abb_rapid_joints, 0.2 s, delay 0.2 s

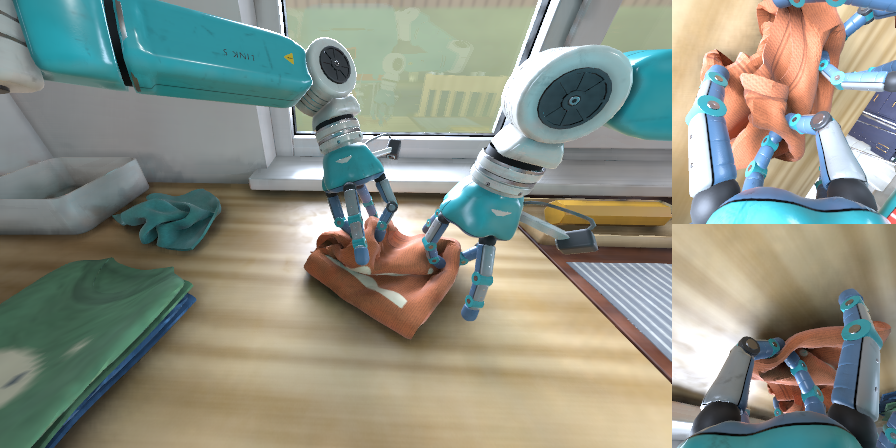R joints 54 46 -65 110 66 -78 -20, 409 -152 30, 5 16 -99, -3 99 16, 0, tips 0 -8 122, 76 0 122, 0 6 119, -76 0 122. L joints 76 12 -74 56 -73 78 -49, 434 -49 57, -40 -32 -86, -11 -91 39, 1, tips 0 9 121, 76 0 122, 0 -5 119, -83 0 119. Torso joints 399. Base. Head 0 35. Camera 165 0 267, 82 0 -58, 0 -100 0
T_ROB_R: MoveAbsJ [54.0,46.4,-64.5,110.3,65.9,-78.2,-20.3], vmax, fine, tool0;
T_ROB_R: g_MoveTo 0.5;
T_ROB_R: Set_thumb [0.0,-7.8,121.6];
T_ROB_R: Set_index [75.7,0.0,121.6];
T_ROB_R: Set_middle [0.0,6.0,118.7];
T_ROB_R: Set_ring [-75.7,0.0,121.6];
T_ROB_L: MoveAbsJ [76.1,12.2,-74.3,56.2,-72.5,77.7,-49.0], vmax, fine, tool0;
T_ROB_L: g_MoveTo 1.0;
T_ROB_L: Set_thumb [0.0,9.2,121.0];
T_ROB_L: Set_index [75.6,0.0,121.7];
T_ROB_L: Set_middle [0.0,-5.1,119.4];
T_ROB_L: Set_ring [-82.6,0.0,119.1];
Set_torso [399.0];
Set_base [0.0,0.0,0.0];
Set_head [0.1,35.1];

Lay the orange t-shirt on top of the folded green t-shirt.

T_ROB_R: g_MoveTo 0.0;
T_ROB_R: Set_thumb [0.0,10.2,109.1];
T_ROB_R: Set_index [75.8,0.0,121.5];
T_ROB_R: Set_middle [0.0,-14.6,103.6];
T_ROB_R: Set_ring [-75.9,0.0,122.0];
T_ROB_L: MoveAbsJ [75.5,11.6,-74.6,55.2,-72.9,77.3,-49.7], vmax, fine, tool0;
T_ROB_L: g_MoveTo 0.0;
T_ROB_L: Set_thumb [0.0,-7.8,109.6];
T_ROB_L: Set_index [76.4,0.0,121.7];
T_ROB_L: Set_middle [0.0,16.6,102.2];
T_ROB_L: Set_ring [-84.7,0.0,117.0];
Set_base [0.1,0.0,0.0];
Set_head [0.1,35.2];
